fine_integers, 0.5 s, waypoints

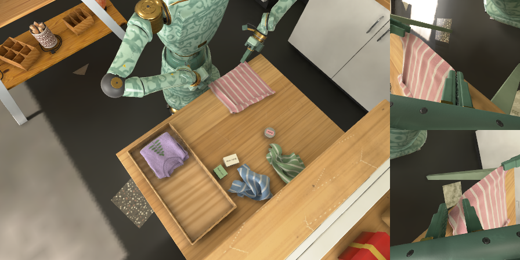R 363 -113 15, 9 67 -74, 11 73 67, 28. L 370 108 15, 9 -66 -75, -11 74 -67, 2. Base. Camera 815 -543 1011, -28 20 -94, 61 79 -1
36305,-11282,1471,2018,28835,11141,2755,36960,10773,1545,-2132,28845,-11002,184,0,0,0

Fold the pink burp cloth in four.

36469,-12054,2000,2011,28783,11194,736,36965,10775,1545,-2115,28837,-11002,165,-9,0,0
